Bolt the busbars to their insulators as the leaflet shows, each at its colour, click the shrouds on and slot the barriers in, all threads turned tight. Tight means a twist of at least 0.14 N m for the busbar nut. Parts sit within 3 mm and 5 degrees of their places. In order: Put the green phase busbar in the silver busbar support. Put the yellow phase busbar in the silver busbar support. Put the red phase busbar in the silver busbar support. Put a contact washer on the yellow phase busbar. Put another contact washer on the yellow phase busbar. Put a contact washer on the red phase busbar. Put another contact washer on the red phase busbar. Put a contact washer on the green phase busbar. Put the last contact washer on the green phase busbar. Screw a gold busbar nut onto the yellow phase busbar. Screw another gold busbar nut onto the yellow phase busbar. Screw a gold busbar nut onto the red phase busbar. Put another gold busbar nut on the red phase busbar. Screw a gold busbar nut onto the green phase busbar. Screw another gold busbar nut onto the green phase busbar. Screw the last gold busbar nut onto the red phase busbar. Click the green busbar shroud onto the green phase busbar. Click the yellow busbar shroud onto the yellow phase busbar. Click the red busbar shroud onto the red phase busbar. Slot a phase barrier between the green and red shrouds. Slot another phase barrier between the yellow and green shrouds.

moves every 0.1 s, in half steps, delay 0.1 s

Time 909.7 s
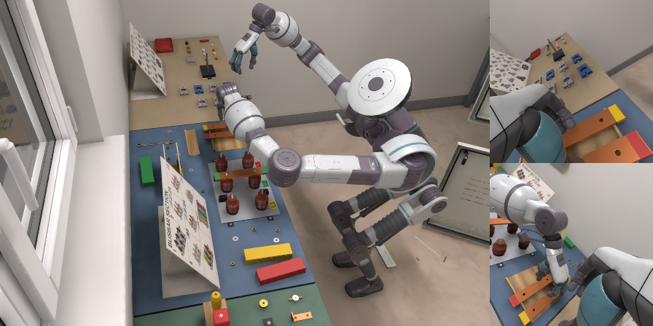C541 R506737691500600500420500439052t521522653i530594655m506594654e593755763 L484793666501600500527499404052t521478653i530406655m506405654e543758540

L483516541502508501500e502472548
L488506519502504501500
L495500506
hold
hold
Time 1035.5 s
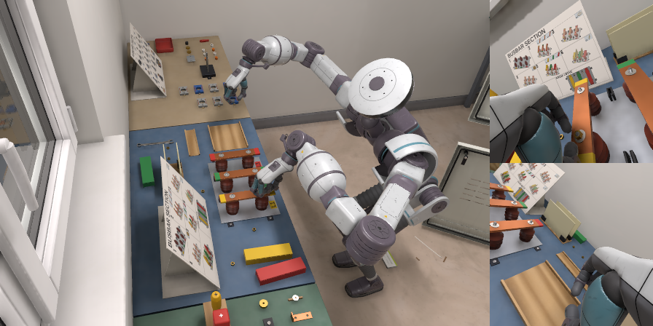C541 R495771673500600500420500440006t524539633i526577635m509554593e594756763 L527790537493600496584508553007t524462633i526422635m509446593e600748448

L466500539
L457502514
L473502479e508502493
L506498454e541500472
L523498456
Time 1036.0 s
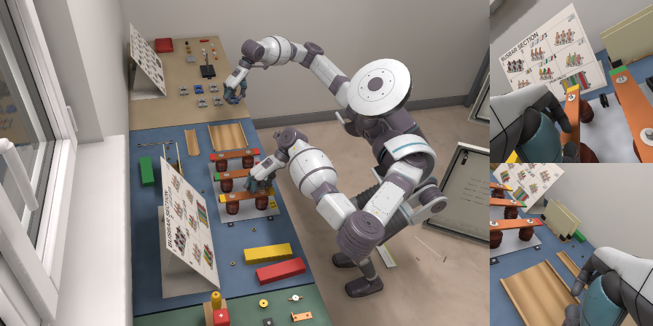C541 R495772673500600500420500440006t524539633i526577635m509554593e593757763 L521790541494600496584508553008t526462633i526422635m509446593e593748453

L515500472
Lt498495498
Lt500498499
L499500502
hold
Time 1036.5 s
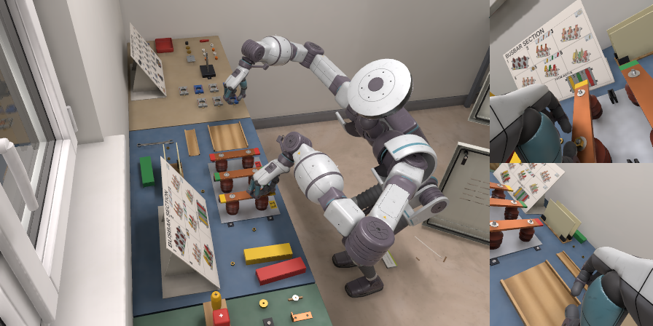C541 R495772673500600500420500440006t524539633i526577635m509554593e593756763 L523790536493600496584508553007t523461633i526422635m509446593e600748448

L504498500t501500501
L519500507
L530500520
L512500538
L482500545e455488531
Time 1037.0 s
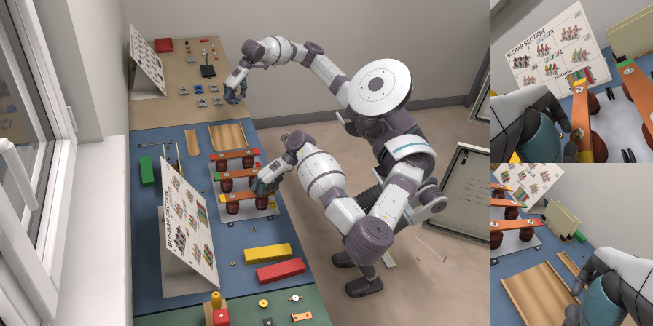C541 R495772673500600500420500440006t524539633i526577635m509554593e593756763 L527790539493600496584508553007t524461633i526422635m509446593e599748449

L459502526
L459502497
L489500465
L522500453
L542500470
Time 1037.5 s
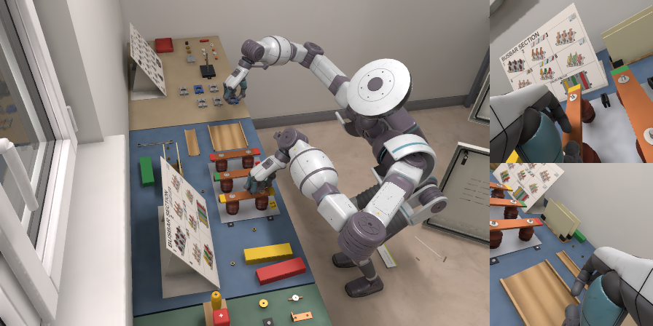C541 R495772674500600500420500440006t524539633i526577635m509554593e593757763 L521790540493600496584508553008t531462634i526422635m509446593e594748452

L543502495t493498498e521496486
L512502529t497499499e482486513
L478502547
L458502528t499500500
L460502495
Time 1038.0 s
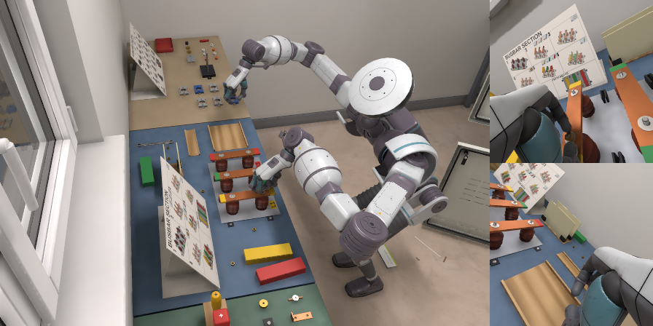C541 R495772673500600500420500440006t524539633i526577635m509554593e594756763 L524790543493600496584508553008t524461633i526421635m509446593e595747452

L490498463
L522498453
Re501500498 L541500472e541500474
L540504496t493496499
L511502531
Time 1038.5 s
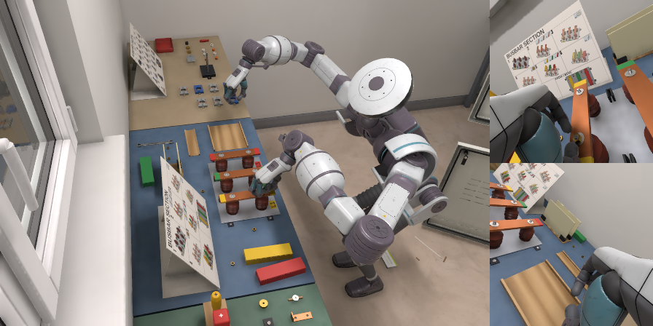C541 R495772673500600500420500440006t524539633i526577635m509554593e594756763 L526790537493600496584508553008t524462633i526422635m509446593e599748449

L478500547t500499500
L458500528t501500500
L462502496e493496505
L490500463
L522498453
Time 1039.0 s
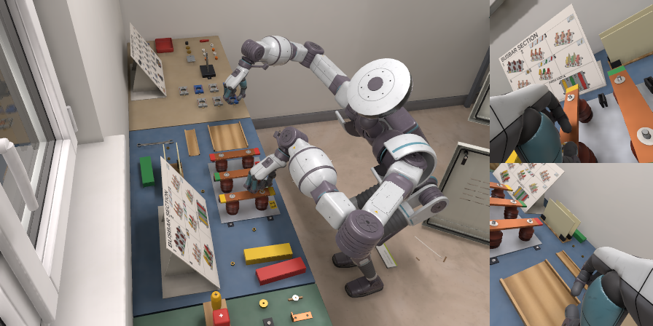C541 R495772674500600500420500440006t524539633i526577635m509554593e594756763 L520790542494600495584508553007t524461633i526422635m509446593e593747453

L541500472
L542502497
L511502531t498498499
L478502547e455486531
Re498504499 L458502528e467492526
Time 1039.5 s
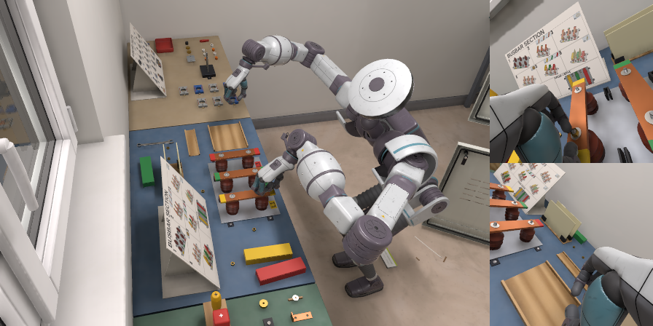C541 R495771673500600500420500440006t524539633i526577635m509554593e593756763 L527790541493600496584508553008t524461633i526420636m509446593e598748450

L460500495e490504506
L490502463e526506480
L520498452e549502467
L541500472t497499500
L542502497
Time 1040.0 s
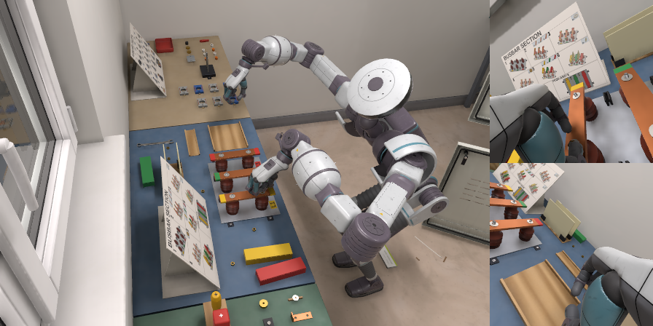C541 R495772674500600500420500440006t524539633i526577635m509554593e593757763 L524790538493600495584508553010t528464634i526422635m509446593e597747450

L511502531
L479500545
L458500528i500501500
L460500495e492496507
L490500463
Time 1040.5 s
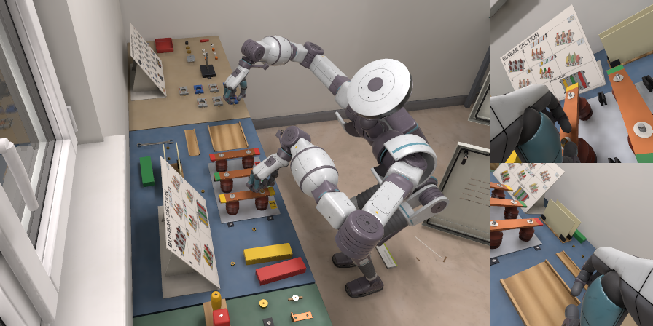C541 R495772674500600500420500440006t524539633i526577635m509554593e593757763 L522790543494600495584508553007t524461633i526422635m509446593e593747453

L520498452
L529500470
L524502492t492500500
L512502504502500496500t490499499
L497500514505502496500t495500499
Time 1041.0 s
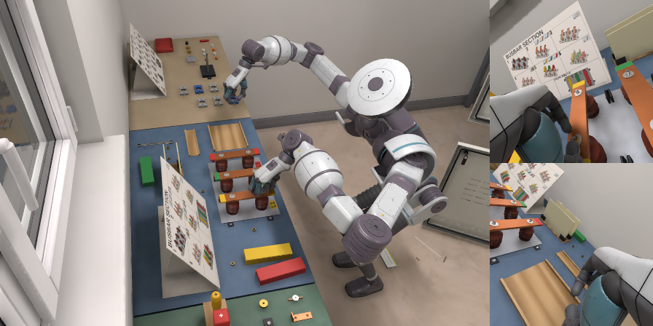C541 R495772673500600500420500440006t524539633i526577635m509554593e593757763 L525790538494600496584508554007t527461634i526422635m509446593e598748450

L492500516t497500500
L494500508t499500500
L499500502
hold
hold
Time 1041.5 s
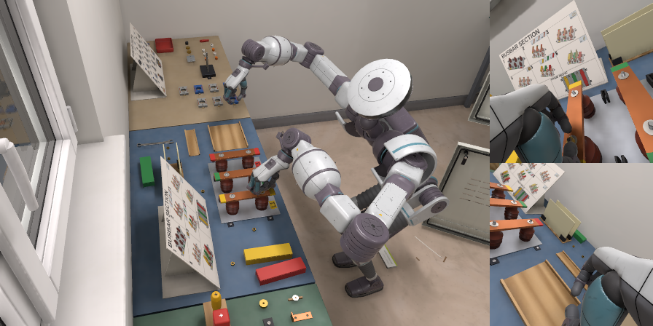C541 R495772673500600500420500440006t524539633i526577635m509554593e593757763 L524790540495600497585505553007t524461633i526422635m509446593e596748451

hold
Lt500498500i500502500
Lt501495500i501505500
Li501505500
Lt500496500i501505500
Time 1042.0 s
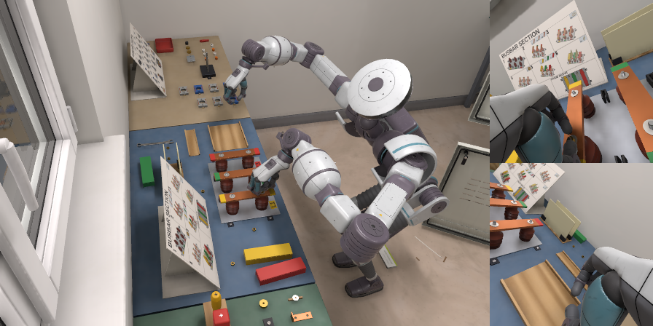C541 R495772673500600500420500440006t524539633i526577635m509554593e593757763 L524790540495600497585505553002t524458633i527426636m509446593e596748451

Li500505500
Lt499502500i500505500
Lt500501499i500501499
Lt501491495i502509494m500500498
Lt503481490i504517488m500501496
Lt504474486i505523484
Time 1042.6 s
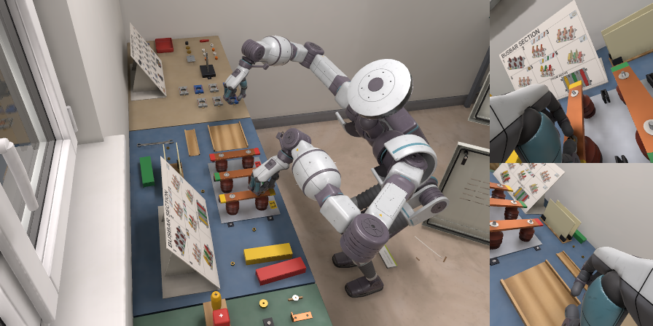C541 R495772673500600500420500440006t524539633i526577635m509554593e593757763 L524790540495600497585505553000t524457633i527430636m509446592e596748451

Lm500500496
Lt504474485i505525483m500500496
Lm500500496
Li505525482m500500496
hold
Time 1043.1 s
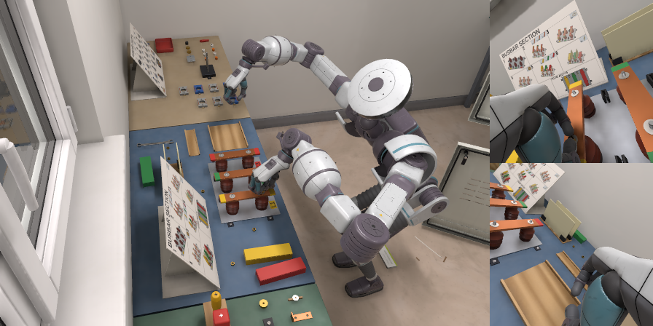C541 R495772673500600500420500440006t524539633i526577635m509554593e593757763 L524790540495600497585505553000t524456634i528429636m509446585e596748451

Lm500500496
L500502500
L500504500500502500500
L498504499500516500500m500498498
L498504499500530500500e533504479
